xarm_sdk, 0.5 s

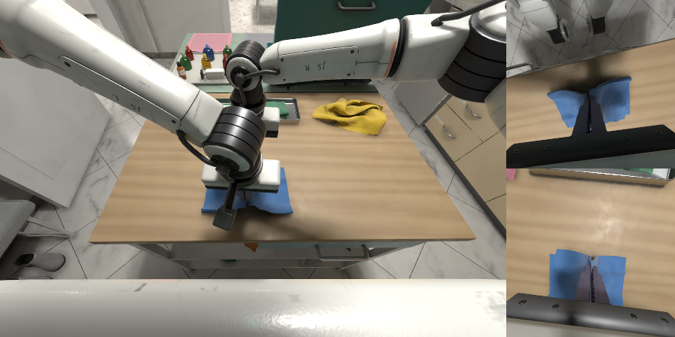R 460 9 892, 0 0 -100, -7 -100 0, 5. L 352 17 893, 21 -1 -98, 7 100 0, 3. Base. Head 0 55. Camera 142 0 1310, 57 0 -82, 0 -100 0
right.set_servo_cartesian([459.6, 8.9, 892.1, 180.0, -0.1, -4.0])
right.set_gripper_position(31)
left.set_servo_cartesian([351.6, 16.7, 893.5, 180.0, 12.2, 175.9])
left.set_gripper_position(22)
base.move(0.0, 0.0, 0.0)
head.move(-0.1, 55.1)

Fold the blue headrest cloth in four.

right.set_servo_cartesian([460.1, 9.0, 896.8, 179.9, -0.1, -4.1])
right.set_gripper_position(45)
left.set_servo_cartesian([351.7, 16.7, 898.5, 179.9, 12.1, 175.9])
left.set_gripper_position(0)
base.move(-0.1, 0.0, 0.0)
